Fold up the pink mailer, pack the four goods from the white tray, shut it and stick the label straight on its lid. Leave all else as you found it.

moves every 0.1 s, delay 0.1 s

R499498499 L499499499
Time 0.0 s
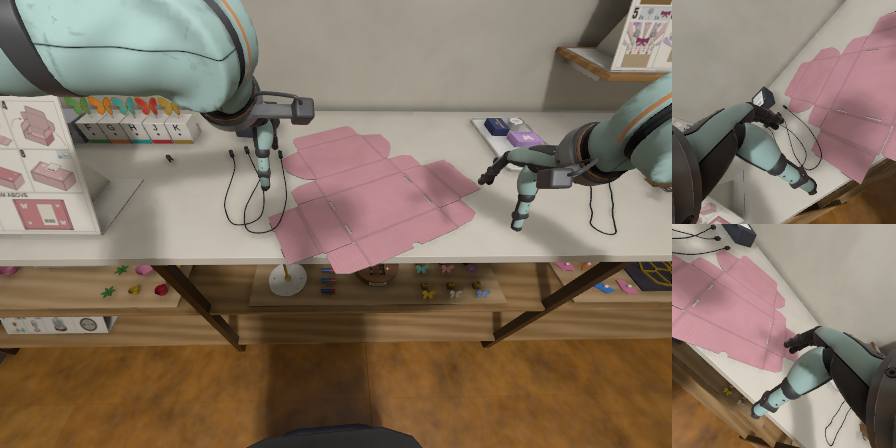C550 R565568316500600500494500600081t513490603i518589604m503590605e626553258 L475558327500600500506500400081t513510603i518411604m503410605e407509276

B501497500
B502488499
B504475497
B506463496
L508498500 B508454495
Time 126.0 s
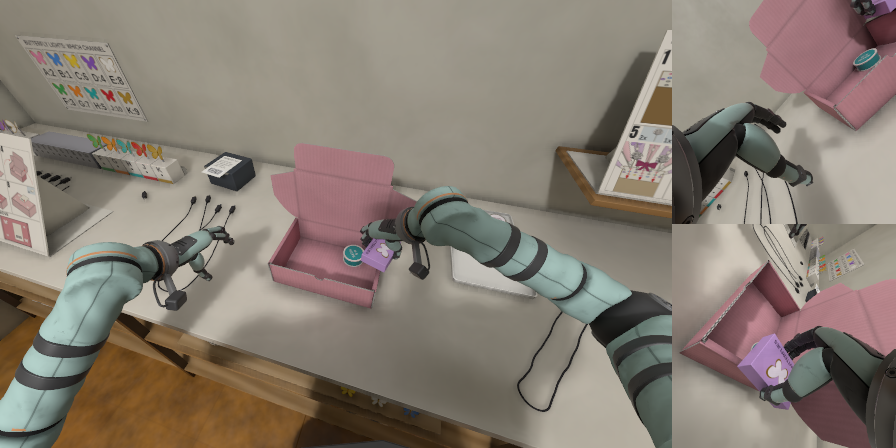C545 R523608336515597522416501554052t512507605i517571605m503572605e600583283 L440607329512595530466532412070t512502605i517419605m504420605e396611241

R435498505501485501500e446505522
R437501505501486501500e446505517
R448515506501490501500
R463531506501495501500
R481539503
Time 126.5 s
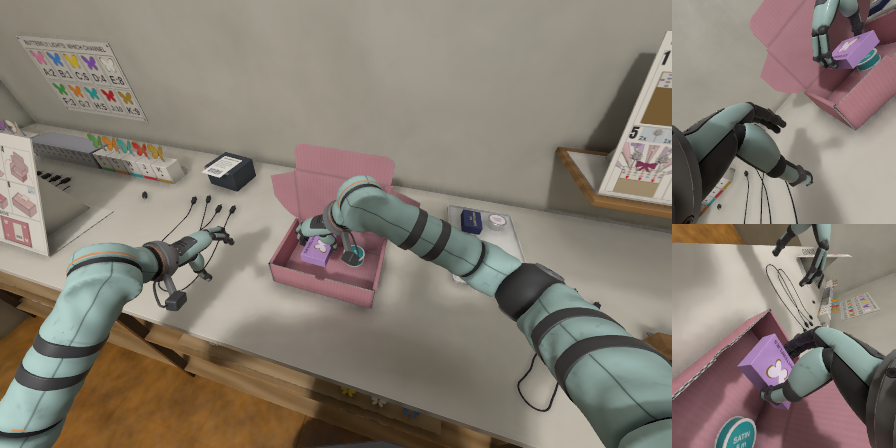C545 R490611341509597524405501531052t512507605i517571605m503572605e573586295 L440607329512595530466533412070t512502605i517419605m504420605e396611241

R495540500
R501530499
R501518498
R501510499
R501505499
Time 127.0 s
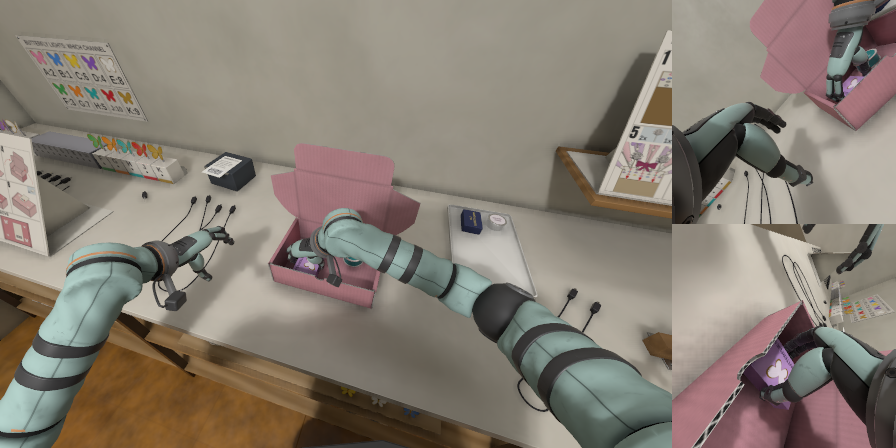C545 R484629342508597525405500530052t512507605i517571605m503572605e567594291 L440607329512595530466533412070t512502605i517419605m504420605e396611241

R501502500
hold
R501499499
hold
Rt500515498i500490499m500495499
Rt500505500i500497500m500498500
Rt500499500i500501500m500501500
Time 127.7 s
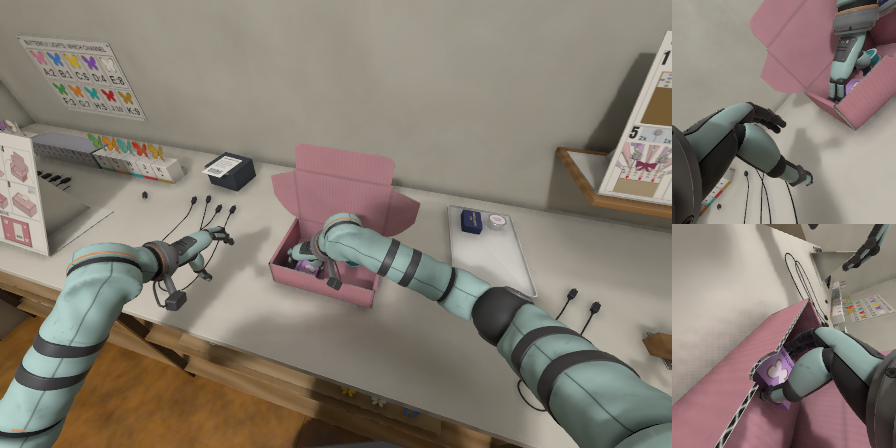C545 R484631342508596525405500530053t512506604i517572605m503572605e567595290 L440607329512595530466533412070t512502605i517419605m504420605e396611241

Rt500499500i500501500m500501500
Rt500499500i500502500m500502500
Rt500498500i500502500m500502500
Rt500495500i500506500m500506500
Rt500489500i500510500m500510500
Rt500490500i500510500m500510500
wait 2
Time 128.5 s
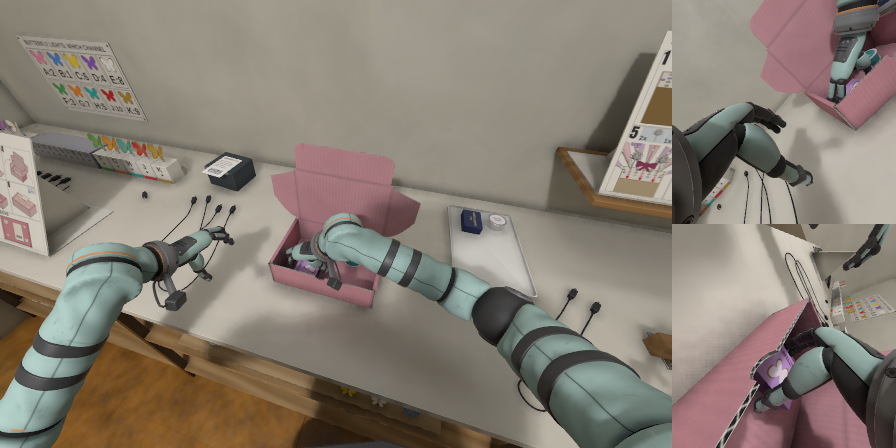C545 R484631342508596525405500530079t512494604i518585605m503584605e567595290 L440607329512595530466533412070t512502605i517419605m504420605e396611241

Rt501499500
R501496499
R501484499
R502471499
R507458497
R516453495
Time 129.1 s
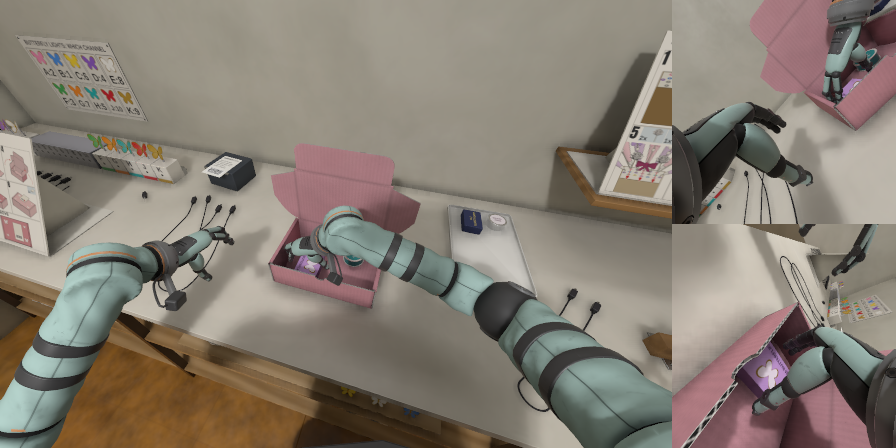C545 R485625342508596525405500530081t513492604i518586605m503586605e568592292 L440607329512595530466533412070t512502605i517419605m504420605e396611241

R534464493499503500500
R551480492499507500500
R561490492500510500500
R564495493500511500500e549499478
R563497493499512500500e547497474
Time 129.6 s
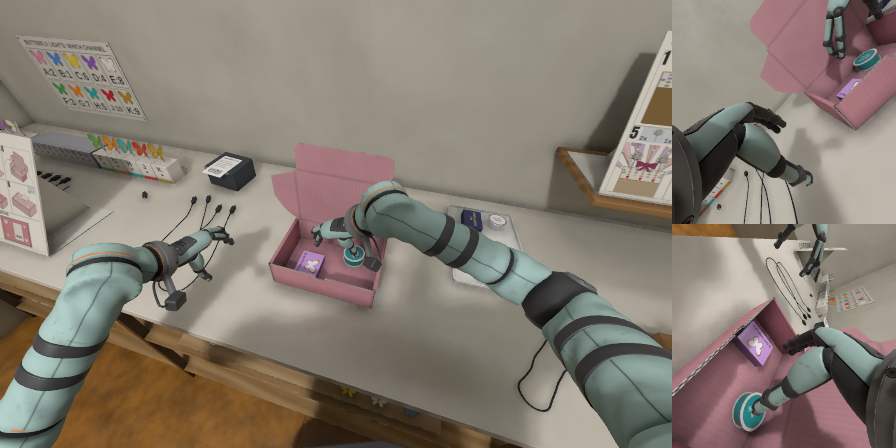C545 R505609338510596525408499539081t513492604i518586605m503586605e587586290 L440607329512595530466533412070t512502605i517419605m504420605e396611241

R563497492499512499500e546493472
R564497492499512499500
R565497492499512499500
R565498496499513499500
R564500503500514500500
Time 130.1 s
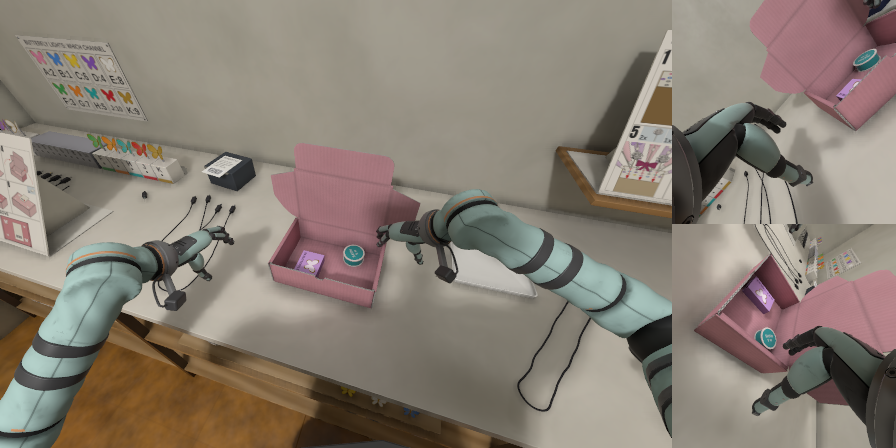C545 R540608334515597521419499558081t513492604i518586605m503586605e612581273 L440607329512595530466533412070t512502605i517419605m504420605e396611241

R557503519500516500500e517492479
R548506533500518499500e502500497
R545507539500519499500e496502505
R547506539500520499500e495502507
R549505537500519499500e493502509
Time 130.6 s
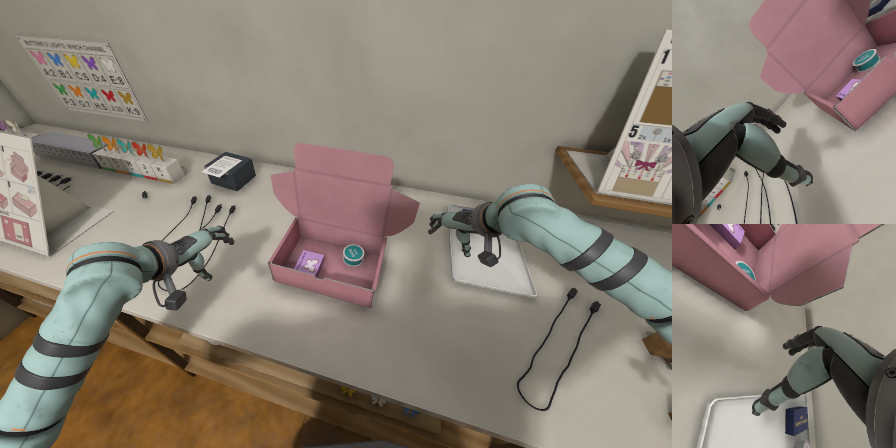C545 R570611346520597515440500580081t513492604i518586605m503586605e620577264 L439607329512595530466533412070t512502605i517419605m504420605e396611241

R550506535501519499500
R551505535501519499500
R551506535501519499500
R550506535501519499500
R550506535501519499500
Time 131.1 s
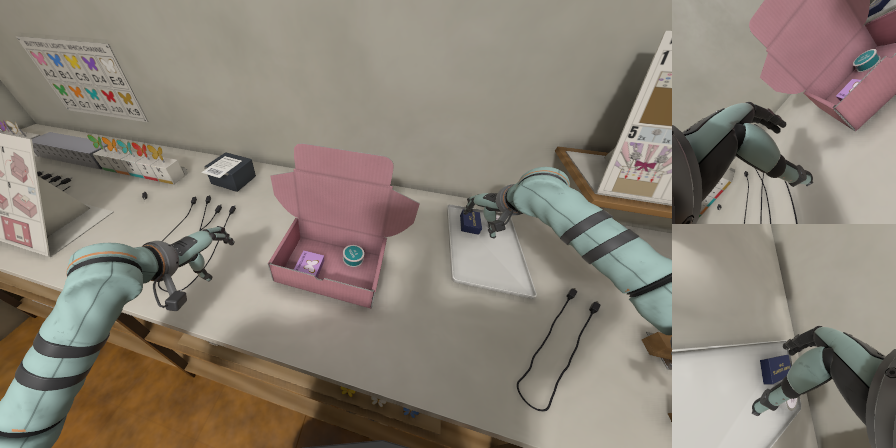C545 R598615366524597507472500596081t513492604i518586605m503586605e615577271 L439607329512595530466533412070t512502605i517419605m504420605e396611241

R549506535501519499500
R544505531501517498500
R527502519501511498500
R510500507
hold
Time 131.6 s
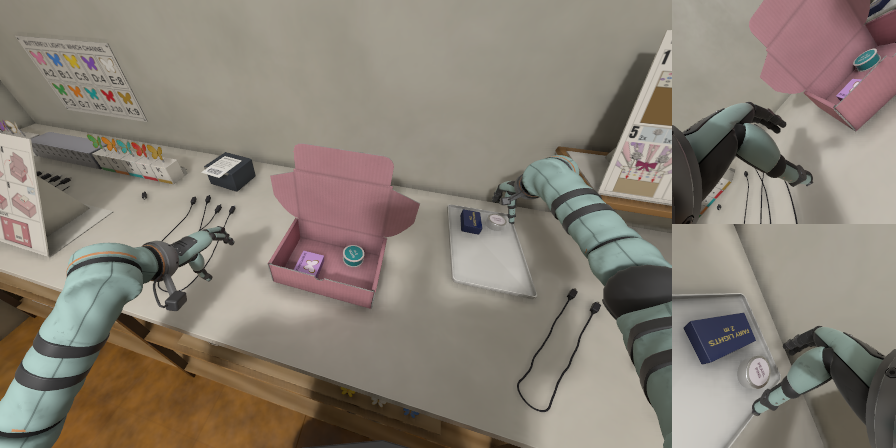C545 R622618381525597499502501600081t513492604i518586605m503586605e603573286 L440607329512595530466532412070t512502605i517419605m504420605e396611240

hold
hold
hold
R500513500t500504500i500499500m500497500
R501527500500501500500t500509500i500493500m500492500
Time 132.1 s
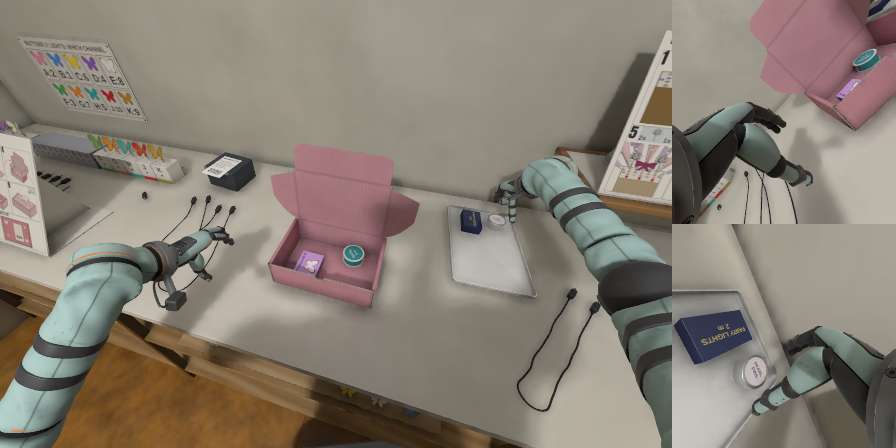C545 R622618382526597499503500600081t513492604i518586605m503586605e602573287 L439607329512595530466533412070t512502605i517419605m504420605e396611241

R500526500t500512500i500489500m500488500
R499518499t500512500i500489500m500488500
R499509498t499512500i500490500m500488500
R499503498t499507500i500489500m500489500
R499500498t500505500i500491500m500495500
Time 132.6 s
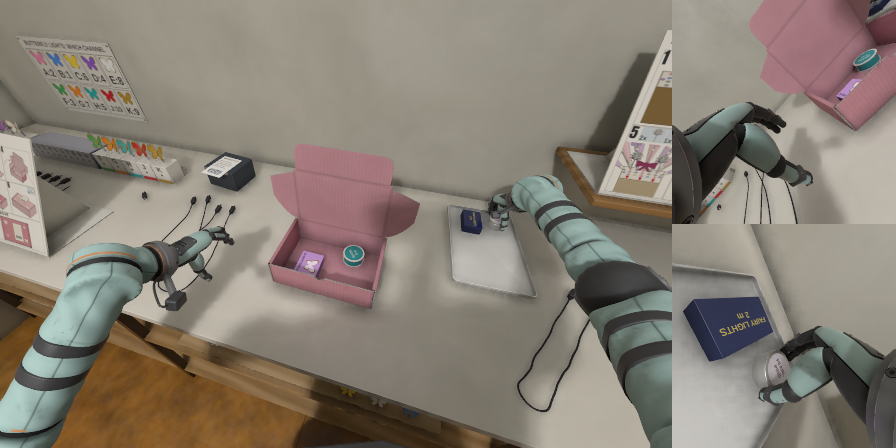C545 R623630383526597499504500600052t513507605i517572606m503571605e597576289 L440607329512595530466533412070t512502605i517419605m504420605e396611240

Rt500501500i500501500m501500500
Rt501510499i500499499m500499499
Rt502517498i500494499m500496499
Rt502521497i500489499m500494499
Rt502519497
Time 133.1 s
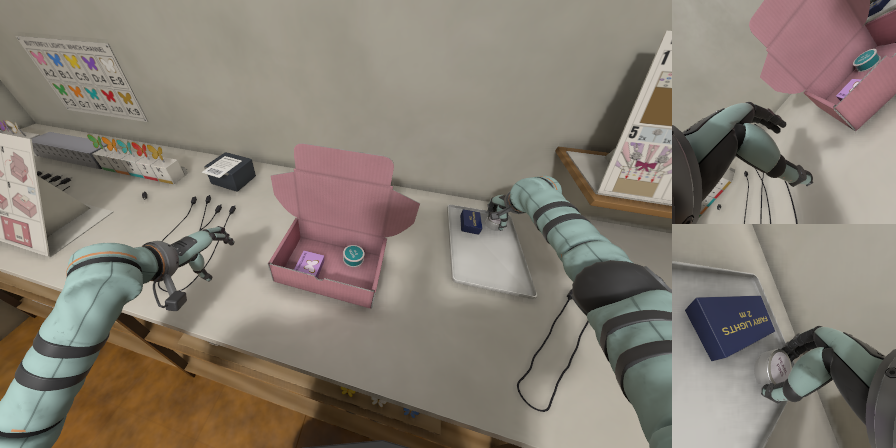C545 R623631383526597499504500600045t513511604i518570605m503568605e597576289 L440607329512595530466533412070t512502605i517419605m504420605e396611241

Rt502520497i499487499m501491499
hold
hold
Rm500492498
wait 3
R500480498
R497464497500499500500
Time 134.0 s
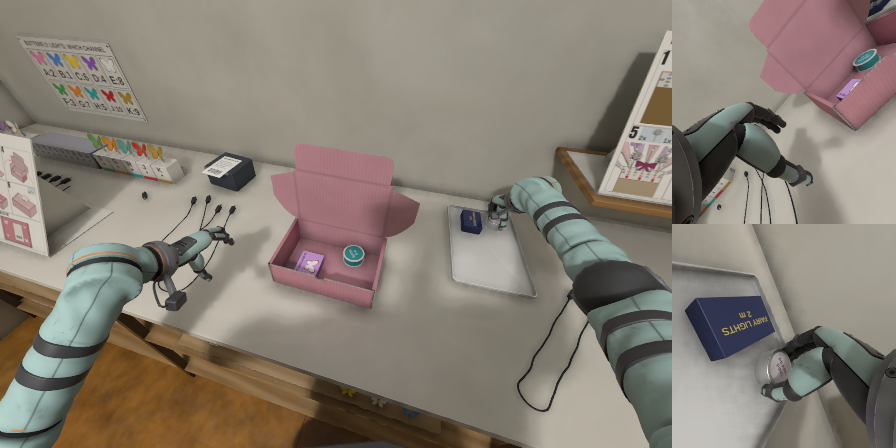C545 R623630383526597499504500600044t513511605i517569605m503567605e597576289 L440607329512595530466533412070t512502605i517419605m504420605e396611241

R482467486500493500500
R466478474500487500500
R456485466500484500500
R451489463500482501500e525504472
R448491463499481501500
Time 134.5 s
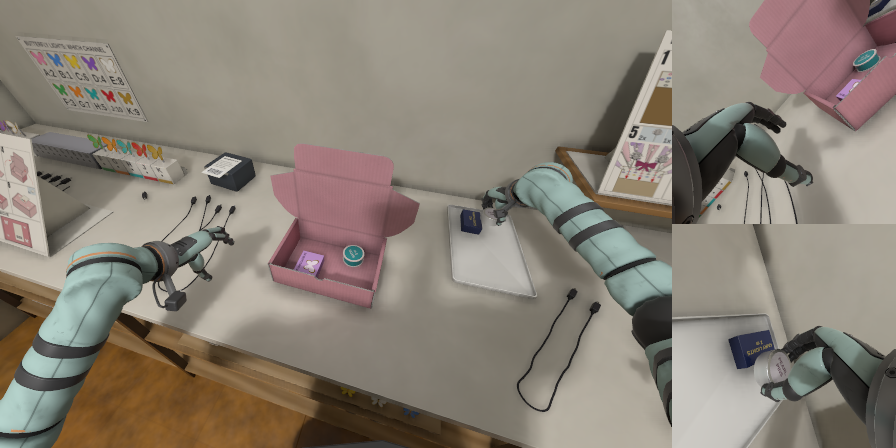C545 R607617372527596505484499599044t513511605i517569605m503567605e610578277 L439607329512595530466533412070t512502605i517419605m504420605e395611241

R448491463499481501500t500520496
R448491463499481501500
R449491462499481501500
R450491462499481501500
R450491462498481501500
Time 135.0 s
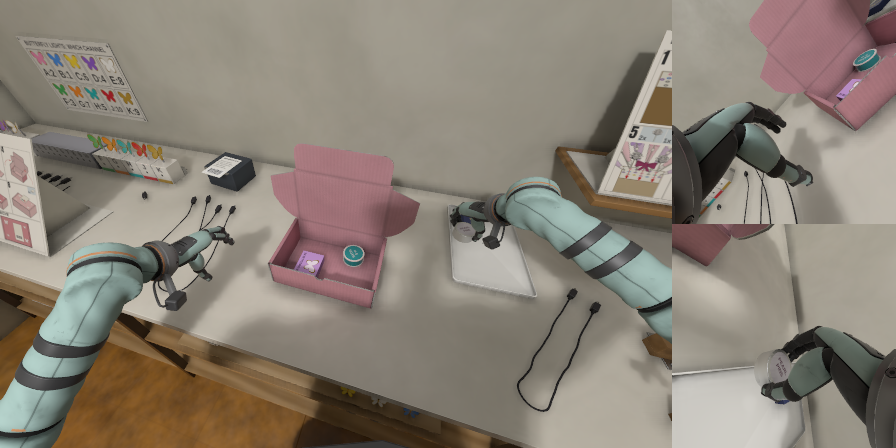C545 R579612353524596514451499587044t513511604i517569605m503567605e619578266 L440607329512595530466533412070t512502605i517419605m504420605e396611241

R452491460498481501500
R453491461499481501500
R449492471499482501500
R443493485499484501500e478512525
R440496504499486501500e465516536
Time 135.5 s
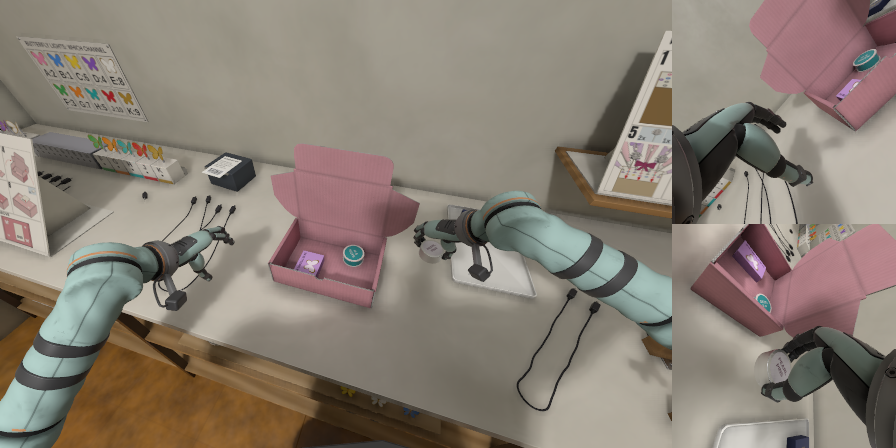C545 R552608336518596520424500566044t513511604i517569605m503567605e619577266 L439607330512595530466533412070t512502605i517419605m504420605e396611241

R440498518499487501500e456514541
R440498523500488500500
R441498523501488501500
R442498522501488501500
R442498522501488501500
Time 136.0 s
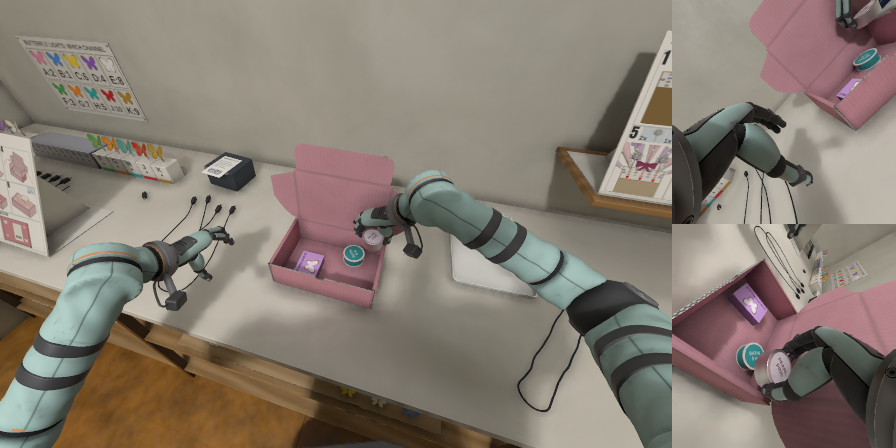C545 R520608346512597523411501546044t513511604i517569605m503567605e597583286 L440607329512595530466532412070t512502605i517419605m504420605e396611241

R442498522501489501500
R445502522501490501500
R456516516501493501500
R469531510501497501500
R485539504
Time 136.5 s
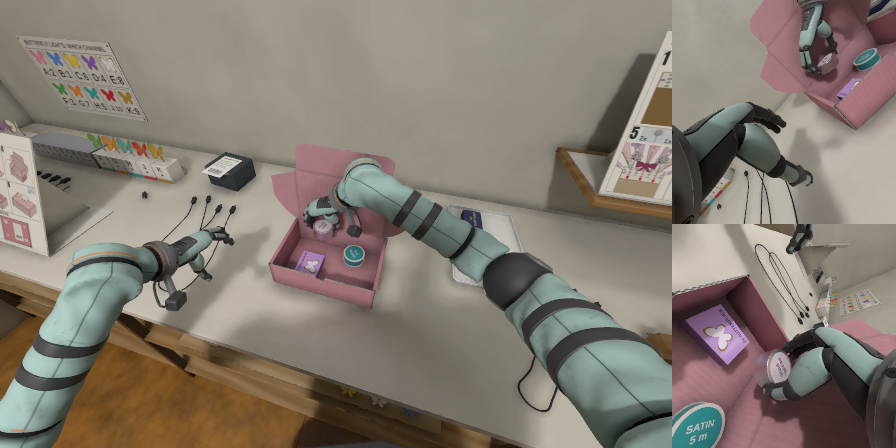C545 R492614358508597524405500530044t513511604i517569605m503567605e570582297 L440607329512595530466533412070t512502605i517419605m504420605e396611240

R496540500
R501530499501500500500t499520496i500487498
R502518499
R501509499
R501505499
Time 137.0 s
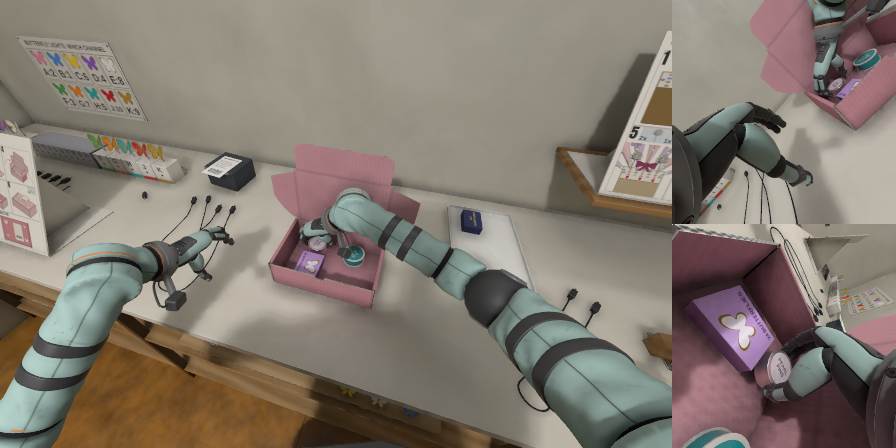C545 R490630359508597525405501530044t511511604i518569605m503567605e563589294 L440607329512595530466533412070t512502605i517419605m504420605e396611241

hold
R501499499t502521497i499488499
hold
hold
hold
Rt503521496
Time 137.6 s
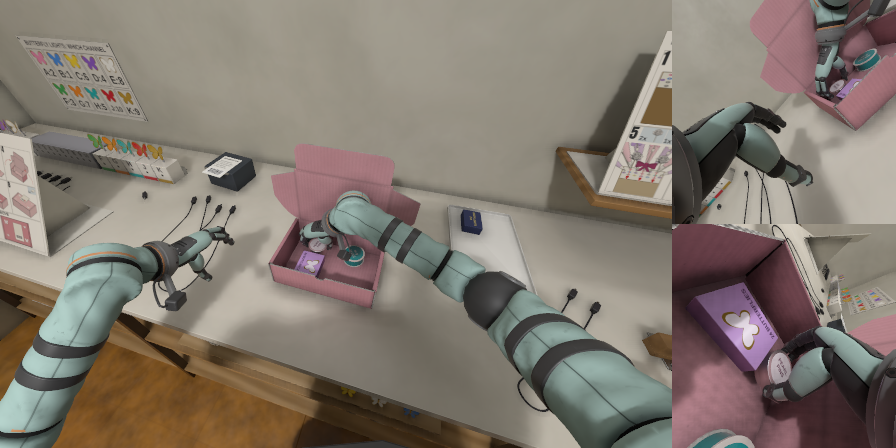C545 R490631359508597525405500530044t511511605i518569606m503567605e563590294 L440607329512595530466533412070t512502605i517419605m504420605e396611241

R502499499
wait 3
Rt501510499i500494499m500496499
Rt500499500i500499500m500499500
Ri500501500m500501500
Rt500499500i500502500m500502500
Rt500499500i500502500m500502500
Rt500498500i500503500m500503500
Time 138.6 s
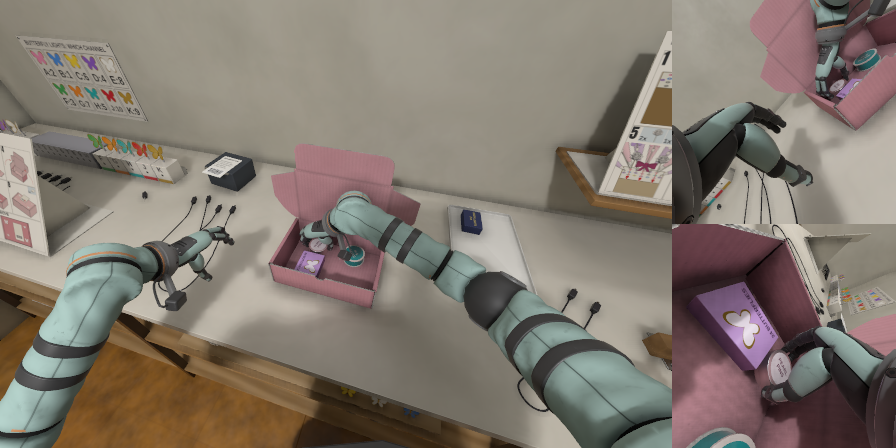C545 R490631359508597525405500530049t512509605i518571605m503569605e563590294 L440607329512595530466533412070t512502605i517419605m504420605e396611241

Rt501491500i500508500m500508500
Rt501487500i500513500m501513500
Rt501484499i500513499m501516500
Rt500485497i500514496m501516498
R501498499t500491497i500507497m500510498
hold
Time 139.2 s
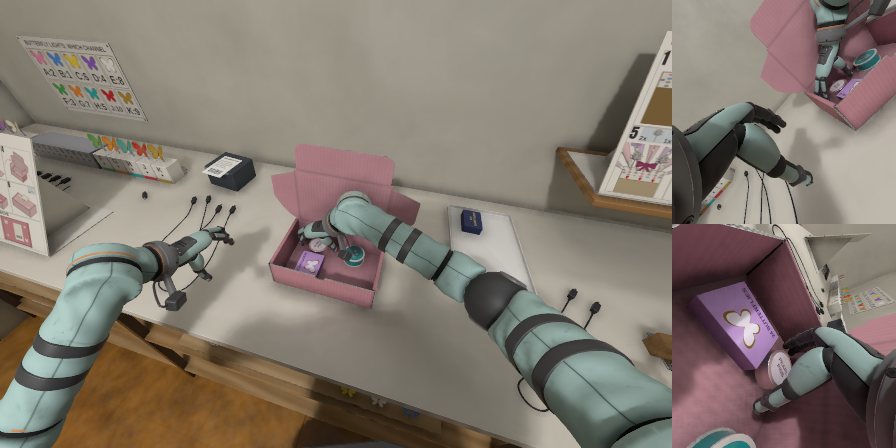C545 R490631359508597525405500530081t513491604i518588604m504587605e563590294 L440607329512595530466533412070t512502605i517419605m504420605e396611241

Ri500501500
Rt500499500
R501491499
R501478499
R504464498
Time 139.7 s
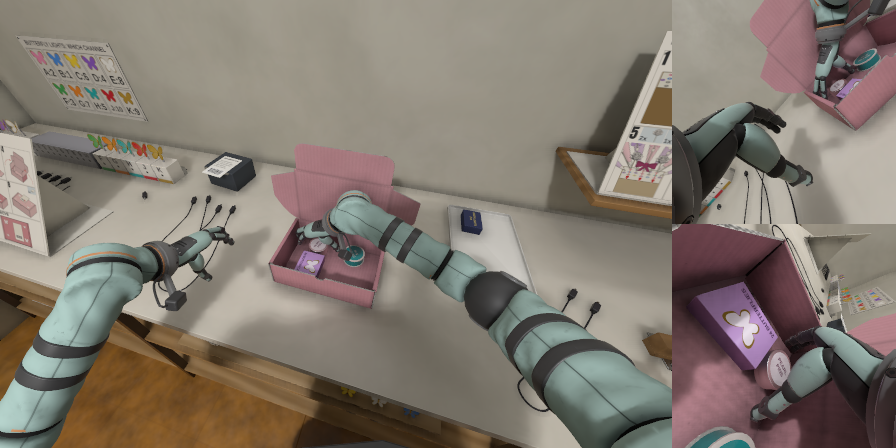C545 R490630359508596525405500530081t513487602i518592603m503592604e564589294 L440607329512595530466533412070t512502605i517419605m504420605e396611241

R510453496
R524457491500503500500
R541472484500508500500
R553486478499513501500e548505485
R558493476499516501500
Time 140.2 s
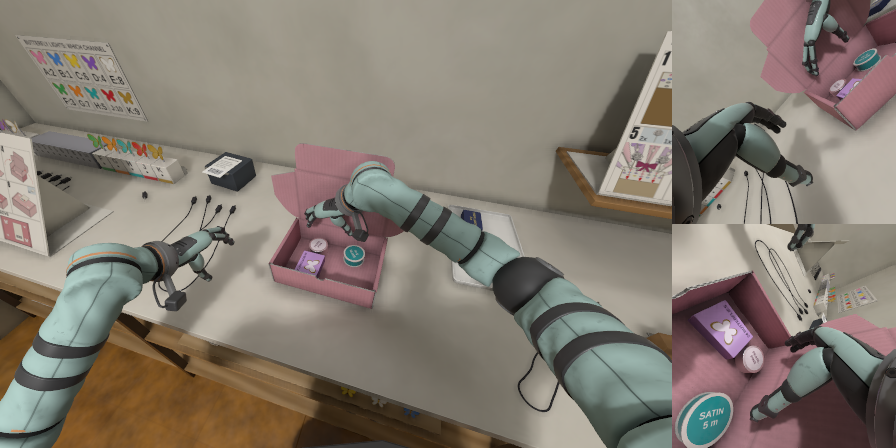C545 R500611355510596525406500535081t513487602i518592603m503592604e576583295 L440607329512595530466533412070t512502605i517419605m504420605e396611240

R559496475499517500500
R558497475499517499500
R559497474499517499500
R561497472499518499500
R562498476499519500500e543489462
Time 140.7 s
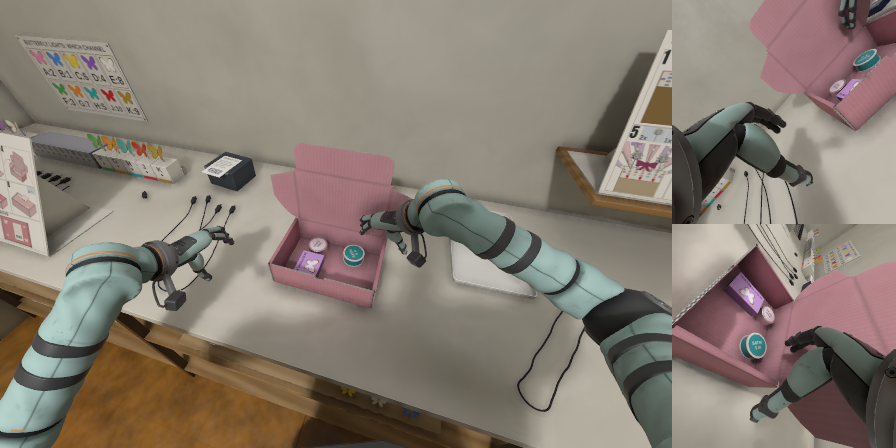C545 R531608341516596521422499562081t513487602i518592603m503592604e604583280 L440607329512595530466533412070t512502605i517419605m504420605e396611241

R563500485499519500500e535488463
R556502505499521499500
R544505532499523499500
R538508548499524499500
R538508550500525499500
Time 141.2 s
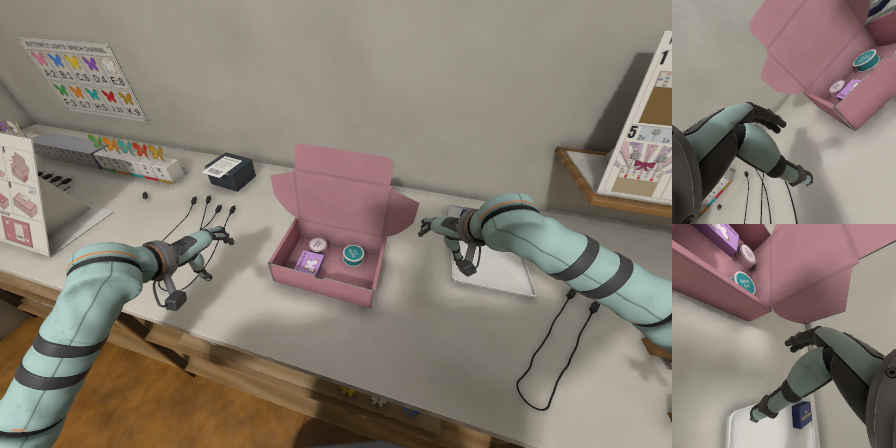C545 R562609341522597513451500587081t513487602i518592603m503592604e618578267 L439607330512595530466533412070t512502605i517419605m504420605e395611241

R541507546501525500500
R544507543501525500500
R545507542501525499500
R545507542501524499500
R544508542501524499500
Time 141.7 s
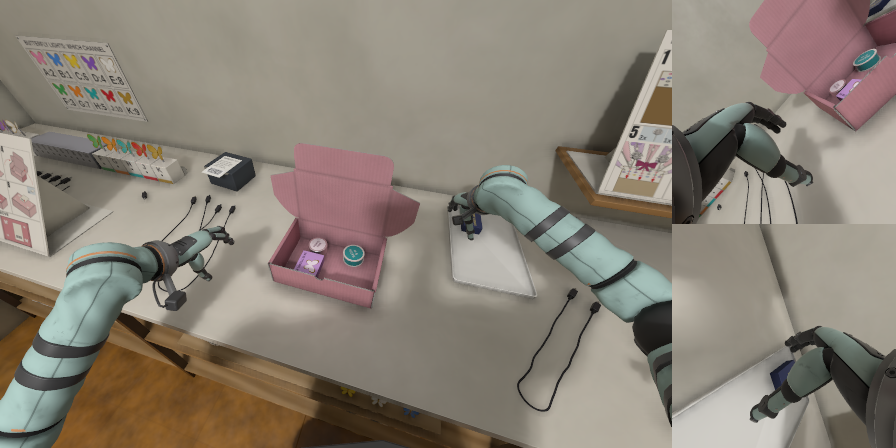C545 R585614366525597500495501600081t513487602i518592603m503592604e609579277 L440607329512595530466533412070t512502605i517419605m504420605e396611241

R543508541501523499500
R533505531502518498500
R517501515502510498500
R506499503
hold
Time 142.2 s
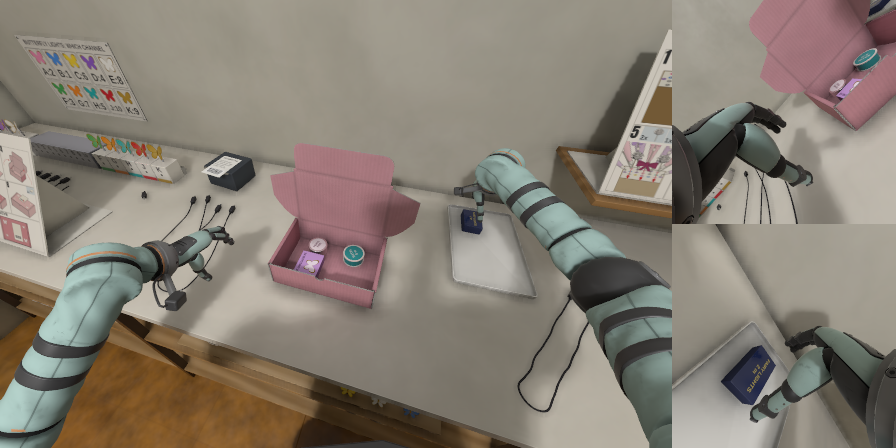C545 R604618383524597492529501596081t513487602i518592603m503592604e596575290 L440607329512595530466532412070t512502605i517419605m504420605e396611240

hold
hold
R499499500
hold
hold
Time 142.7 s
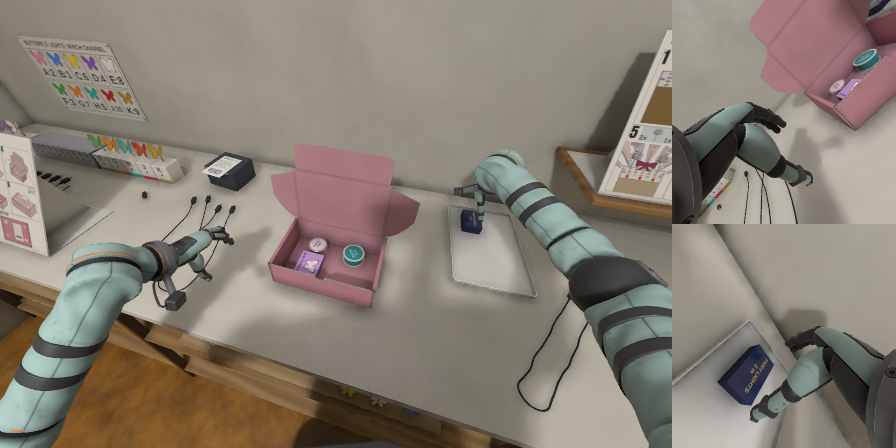C545 R604618383525597492530500596081t513487602i518592603m503592604e595575290 L440607329512595530466533412070t512502605i517419605m504420605e396611241

hold
R500498498
R499498498
R499498498
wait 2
R500513498500501500500
R500527498
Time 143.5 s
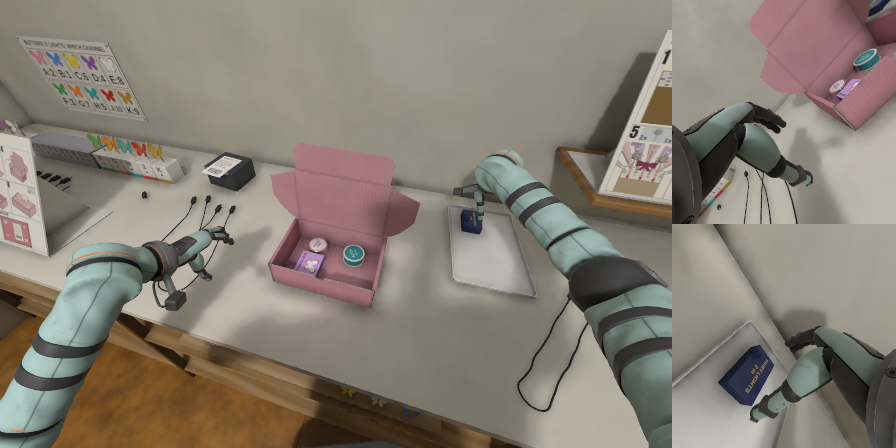C545 R604618383525597492530500596081t513487602i518592603m503592604e595575290 L440607329512595530466533412070t512502605i517419605m504420605e396611240

R500526498
R500519498
R499510499
R499503499
R500500498
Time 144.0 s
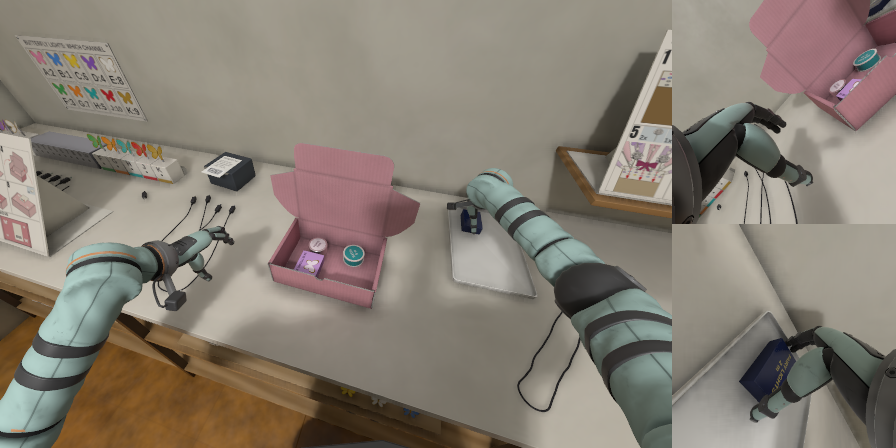C545 R604630383525597492530500595081t513487602i518592603m503592604e592579290 L440607329512595530466533412070t512502605i517419605m504420605e396611240

hold
hold
hold
Rt500506502i500494502m500495501
Rt500512502i500488502m500490501
Rm500489501
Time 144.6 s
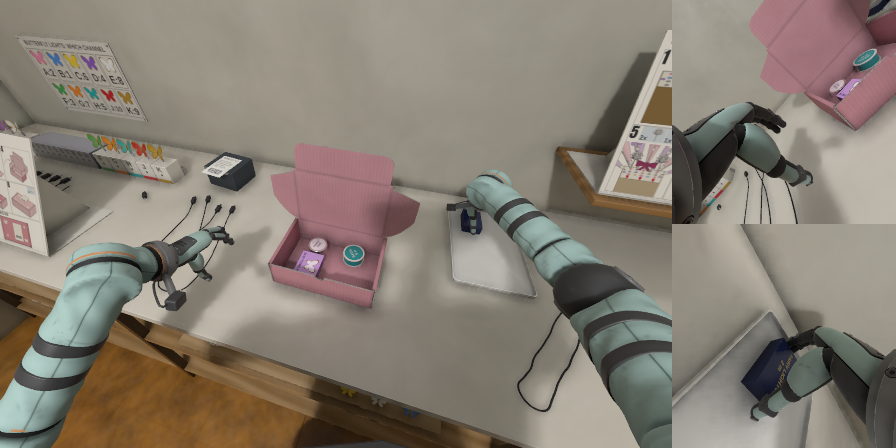C545 R604631383525597492530500595081t513489603i518589604m503589604e592579290 L440607329512595530466533412070t512502605i517419605m504420605e396611240

Rt500507501i500493501m500490501
Rt500501500i500499500
Rt500506501i500496501m500499500
Rt500515501i500492501m500498500
Rt500523501i499487501m500495500
Rt501523501i499485501m500493500
Rt501522500m500492500
